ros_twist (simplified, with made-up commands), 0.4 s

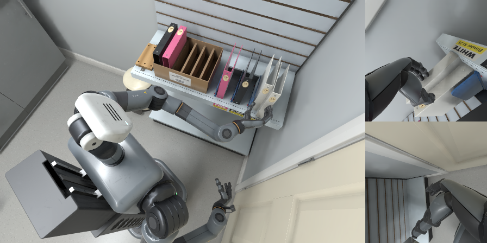R 351 -281 608, 60 78 -17, 38 -47 -80, 96, tips 17 -13 122, 29 106 123, 6 107 125, -18 107 121. L 661 -161 897, 92 38 11, -38 92 6, 47, tips 17 -15 123, 26 -79 125, 6 -79 124, -15 -79 121. Base. Camera 89 -254 1752, 28 30 -91, 73 -68 0

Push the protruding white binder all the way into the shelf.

right_twist: {linear: {x: 0.000, y: 0.000, z: 0.000}, angular: {x: 0.00, y: 0.00, z: 0.00}}
right_gripper: {position: 0.096}
right_thumb: {thumb_x: 0.000, thumb_y: 0.000, thumb_z: 0.000}
right_index: {index_x: 0.000, index_y: 0.000, index_z: 0.000}
right_middle: {middle_x: 0.000, middle_y: 0.000, middle_z: 0.000}
right_ring: {ring_x: 0.000, ring_y: 0.000, ring_z: 0.000}
left_twist: {linear: {x: 0.057, y: 0.032, z: -0.001}, angular: {x: 0.00, y: 0.00, z: 0.00}}
left_gripper: {position: 0.048}
left_thumb: {thumb_x: 0.000, thumb_y: 0.000, thumb_z: 0.000}
left_index: {index_x: 0.000, index_y: 0.000, index_z: 0.000}
left_middle: {middle_x: 0.000, middle_y: 0.000, middle_z: 0.000}
left_ring: {ring_x: 0.000, ring_y: 0.000, ring_z: 0.000}
cmd_vel: {linear: {x: 0.000, y: 0.000}, angular: {z: 0.000}}
